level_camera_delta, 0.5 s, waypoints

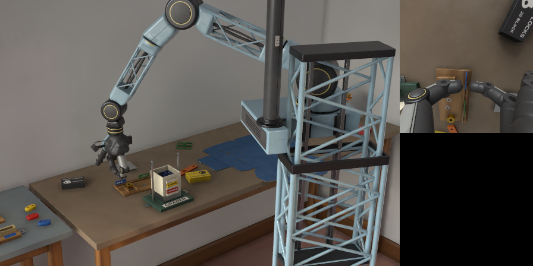R -323 1023 2074, -1 100 0, -53 0 85, 13, tips 0 -20 157, 30 123 159, 0 16 160, -30 122 159. Base. Camera 1078, 0 38 93, 100 0 0

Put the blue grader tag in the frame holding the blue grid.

R500528501501499500501t500500501i500503497m500501500r500503497 B500500500
